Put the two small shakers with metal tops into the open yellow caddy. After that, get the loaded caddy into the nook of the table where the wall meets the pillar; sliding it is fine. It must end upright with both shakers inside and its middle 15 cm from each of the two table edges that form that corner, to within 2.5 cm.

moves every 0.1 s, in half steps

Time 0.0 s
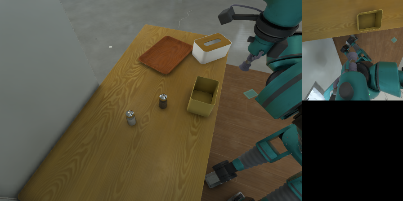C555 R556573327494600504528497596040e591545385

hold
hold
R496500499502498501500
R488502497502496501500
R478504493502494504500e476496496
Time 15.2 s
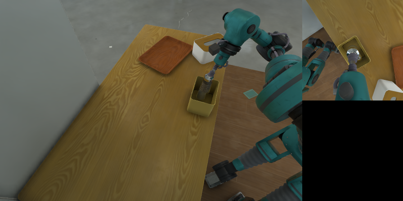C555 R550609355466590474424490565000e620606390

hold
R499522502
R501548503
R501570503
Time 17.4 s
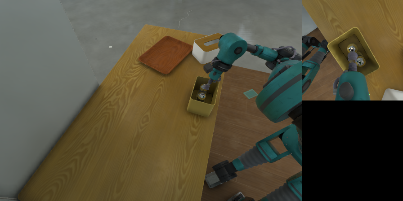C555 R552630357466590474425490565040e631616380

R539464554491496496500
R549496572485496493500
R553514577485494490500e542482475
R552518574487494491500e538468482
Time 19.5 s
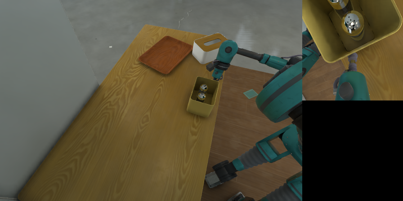C555 R566650375476588458421507561040e642619368

R475502439
R469500430502498501500
R464500427501498503500e479526503
R460500429499498502500e467530510
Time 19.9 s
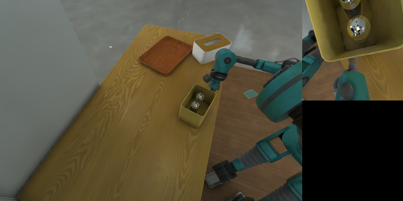C555 R559650358476588458420506559040e639623369

R456500431499496502500
R453500433501496503500
R448500437502496501500
R445500441
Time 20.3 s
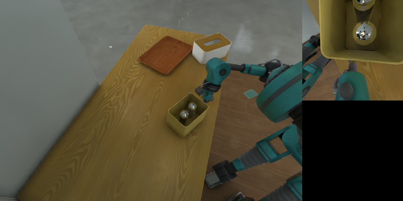C555 R548650344476588458418505557040e627628374

R442500443501498503500
R442498446501496503500
R447498456e418520516
R457500467501498503500
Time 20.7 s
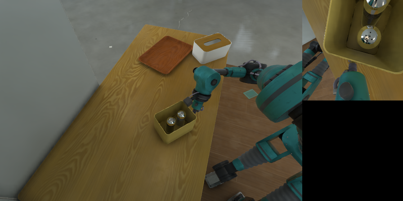C555 R536650333476588458417504555040e609633380

R476500482
hold
hold
hold
R500500500e498484513
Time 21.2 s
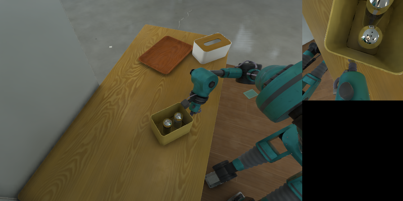C555 R534650332475588458417503555040e604633380

Re495456533
Re493436543
Re492430542
Re488428537
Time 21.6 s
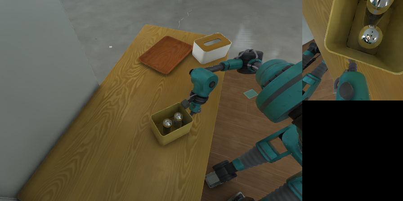C555 R534650331475588458417503555040e603621389

Re488430533
Re484432528
Re486452517
hold
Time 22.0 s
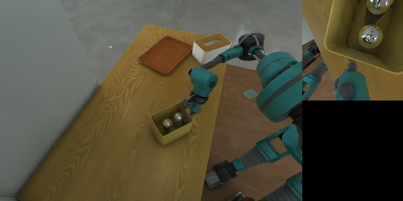C555 R534650331475588458416503555040e600608394

hold
R479500499500502500500
R457500496501504503500
R439500491501506503500
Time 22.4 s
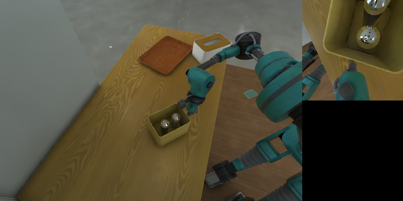C555 R529650331474587459417502556040e595607395

R432500487502506504500e421482504
R427500484501508506500
R428500482501508506500
R431500481502508504500
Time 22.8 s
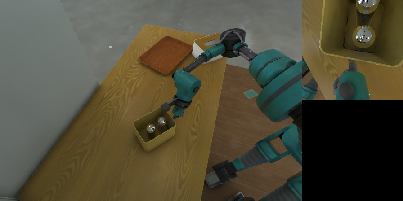C555 R514650328469587461420499561040e577603395

R432500480502508504500
R441498481501506506500
R455498485502504504500
R476500494
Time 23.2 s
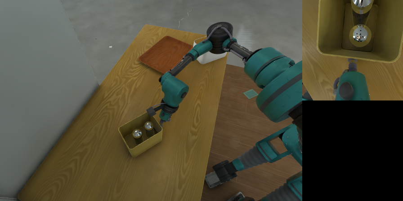C555 R501650324465587464423496564040e562594392

R492500497
hold
hold
hold
R483500494501502503500
